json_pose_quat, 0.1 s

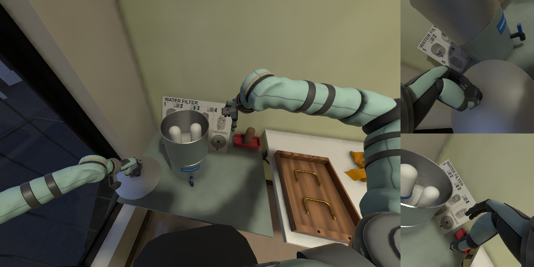R 453 -181 400, 1 0 -100, 100 -1 1, 63, tips 12 1 104, 17 77 105, 4 77 105. L 438 231 155, 0 0 -100, -82 57 0, 28, tips 14 -20 105, 18 -60 105, 3 -60 105. Base. Camera 103 -13 728, 67 -11 -73, -16 -99 1
{"right": {"position": [0.453, -0.181, 0.400], "rotation": [0.001, 0.712, 0.702, 0.003], "gripper": 0.063, "thumb": [0.012, 0.001, 0.104], "index": [0.017, 0.077, 0.105], "middle": [0.004, 0.077, 0.105]}, "left": {"position": [0.438, 0.231, 0.155], "rotation": [0.001, -0.464, 0.886, 0.001], "gripper": 0.028, "thumb": [0.014, -0.020, 0.105], "index": [0.018, -0.060, 0.105], "middle": [0.003, -0.060, 0.105]}, "base": [0.000, 0.000, 0.000]}

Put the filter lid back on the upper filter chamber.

{"right": {"position": [0.440, -0.202, 0.402], "rotation": [0.000, 0.707, 0.707, -0.001], "index": [0.017, 0.077, 0.106]}, "left": {"position": [0.439, 0.231, 0.207], "rotation": [0.001, -0.489, 0.873, 0.001], "gripper": 0.012, "thumb": [0.017, -0.051, 0.092], "index": [0.016, -0.038, 0.097], "middle": [0.004, -0.049, 0.101]}}
